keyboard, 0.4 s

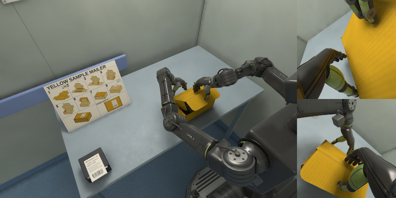R 254 734 667, -2 100 1, -54 -2 84, 62, tips 15 6 124, 21 84 125, 4 84 125, -12 84 121, -28 87 109. L 158 840 778, 6 99 -9, -81 0 -59, 96, tips 15 12 123, 21 -104 125, 4 -106 126, -13 -107 122, -27 -102 103. Base. Camera 1687, -4 75 66, 100 5 0

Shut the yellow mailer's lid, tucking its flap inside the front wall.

R> a6 f16 w9 i5 j3 z6 index 0 1 0 middle 0 1 0 ring 0 1 0
